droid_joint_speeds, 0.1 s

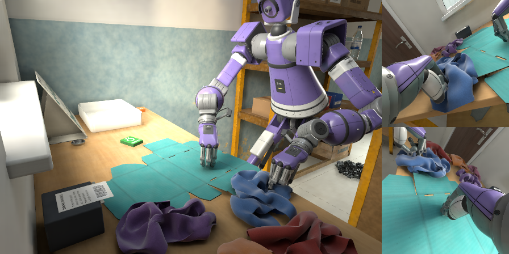R joints 75 -2 -53 65 38 -58 -8, 560 145 756, 2 3 -100, 58 82 3, 0, tips 13 46 122, 21 48 124, 4 49 124, -13 51 122. L joints 16 48 -4 110 9 -37 49, 495 355 755, 36 -2 -93, -92 -19 -35, 0, tips 21 -44 80, 17 -49 125, 6 -43 74, -10 -40 66. Torso joints 384. Base. Camera 1047 738 1155, -53 -78 -33, -83 55 2

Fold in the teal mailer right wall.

[-0.01, 0.01, 0.00, 0.04, -0.02, -0.01, 0.02, 1.00, 0.000, 0.000, 0.000, 0.000, 0.000, 0.000, 0.000, 0.000, 0.000, 0.000, 0.000, 0.000, -0.04, 0.24, 0.08, 0.21, 0.27, -0.18, -0.01, 1.00, 0.000, 0.000, 0.000, 0.000, 0.000, 0.000, 0.000, 0.000, 0.000, 0.000, 0.000, 0.000, 0.001, 0.000, 0.000, 0.00]
